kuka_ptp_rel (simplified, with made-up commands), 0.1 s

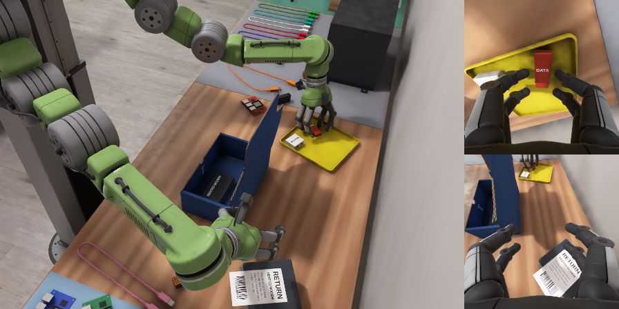R joints 19 50 29 12 93 -125 32, 676 -205 181, 8 76 -65, 100 -7 4, 78, tips 19 -47 146, 18 47 147, -18 47 147, -18 -47 147. L joints 18 33 16 48 46 -107 -107, 662 328 24, 22 -15 -96, 56 83 0, 40, tips 18 28 147, 18 -28 147, -18 -28 147, -18 28 147. Torso joints 751. Base. Camera 827 -660 891, -29 63 -72, 90 44 3

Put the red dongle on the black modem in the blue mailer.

R: GRIP(78.0)
L: PTP_REL {A1 -0.01, A2 0.08, A3 -0.02, A4 -0.06, A5 -0.01, A6 0.00, A7 0.01}
L: GRIP(29.1)
L: SET_thumb({thumb_x 0.0, thumb_y -1.4, thumb_z 0.0})
L: SET_index({index_x 0.0, index_y 0.9, index_z 0.0})
L: SET_middle({middle_x 0.0, middle_y 1.0, middle_z 0.0})
L: SET_ring({ring_x 0.0, ring_y -1.0, ring_z 0.0})
